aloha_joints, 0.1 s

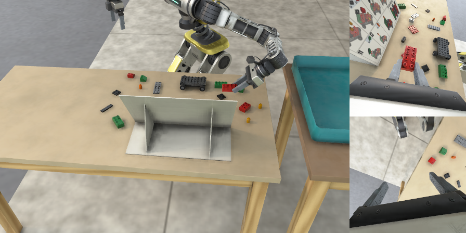R joints 98 37 -76 110 -77 105 -105, 384 -125 244, 0 0 -100, 0 100 0, 110. L joints 118 145 -97 97 -63 94 -78, 145 542 135, 60 -44 -67, -59 -80 0, 31. Torso joints 301. Base. Camera 939 1375 948, -38 -65 -65, -85 52 -3
[2.051, 2.529, -1.700, 1.700, -1.106, 1.632, -1.363, 0.28, 1.703, 0.653, -1.323, 1.927, -1.352, 1.838, -1.824, 1.00, 0.301, 0.000, 0.000, 0.000]

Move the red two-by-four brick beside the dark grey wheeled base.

[1.971, 2.481, -1.867, 1.812, -1.036, 1.516, -1.471, 0.19, 1.702, 0.654, -1.323, 1.927, -1.353, 1.837, -1.825, 1.00, 0.302, 0.000, 0.000, 0.000]
